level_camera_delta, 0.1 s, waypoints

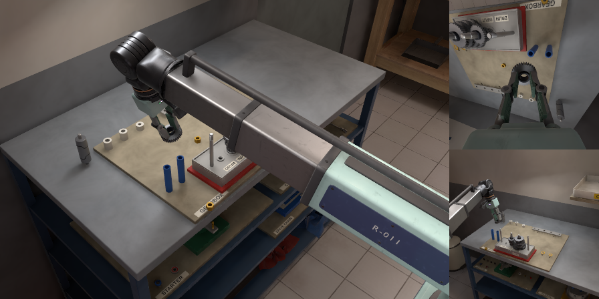R -125 646 811, 20 96 22, -64 29 -71, 22. Base. Camera 826, 1 66 75, 100 -1 0

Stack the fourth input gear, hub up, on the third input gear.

R546488519492500508491 B500500500
